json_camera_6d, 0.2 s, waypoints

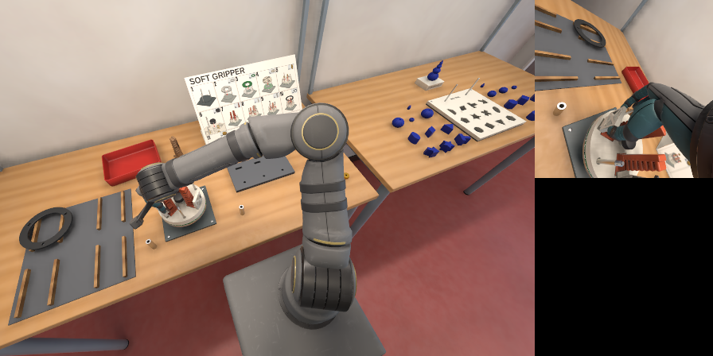R -304 76 614, -1 59 81, -79 -49 36, 23, tips 13 15 104, 13 62 105, 5 38 53. Base. Camera 662, 0 -59 -80
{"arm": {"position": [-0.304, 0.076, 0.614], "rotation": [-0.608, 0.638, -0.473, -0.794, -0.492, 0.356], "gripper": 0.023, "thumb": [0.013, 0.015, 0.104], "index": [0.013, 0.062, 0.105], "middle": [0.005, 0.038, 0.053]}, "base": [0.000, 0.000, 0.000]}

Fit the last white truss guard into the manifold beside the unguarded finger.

{"arm": {"position": [-0.304, 0.079, 0.622], "rotation": [-0.615, 0.629, -0.477, -0.789, -0.480, 0.384], "gripper": 0.008, "thumb": [0.014, 0.024, 0.103], "index": [0.014, 0.054, 0.104], "middle": [0.005, 0.038, 0.053]}, "base": [0.000, 0.001, 0.000]}
